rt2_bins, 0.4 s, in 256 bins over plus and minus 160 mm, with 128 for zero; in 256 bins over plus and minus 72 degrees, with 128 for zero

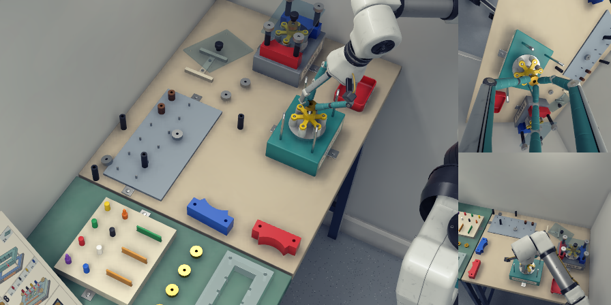R 436 -302 139, 36 1 -93, 93 1 36, 15, tips 0 -16 197, 10 9 198, -9 8 198. Base. Camera 48 793 1439, 29 -53 -80, -85 -52 4

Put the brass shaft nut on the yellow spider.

0 128 128 125 128 128 128 255 128 128 128 128 128 128 128 128 128 128 128 128
